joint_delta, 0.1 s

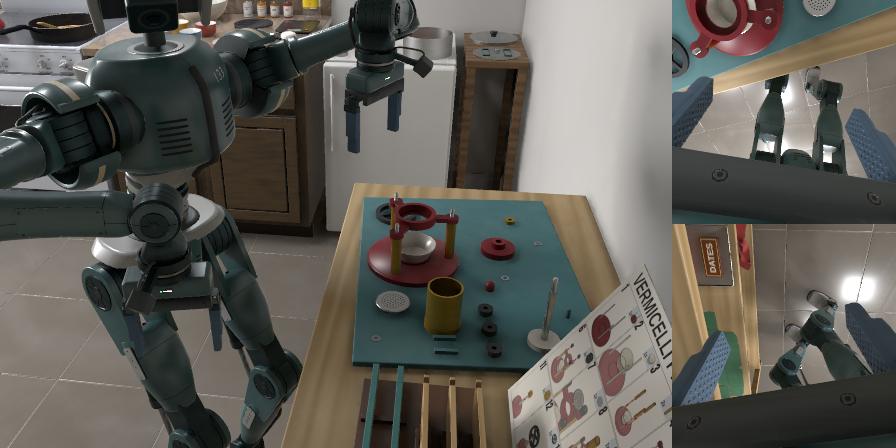R joints 107 68 -108 115 -85 86 -88, 404 -313 1013, 0 -1 -100, -72 -69 1, 96. L joints 115 40 -89 104 -66 102 -114, 409 153 1175, -1 0 -100, 0 -100 0, 110. Torso joints 432. Base. Camera 1011 -718 1608, -54 68 -50, 79 62 -1

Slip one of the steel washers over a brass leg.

L500500500501500500501500 B501507453
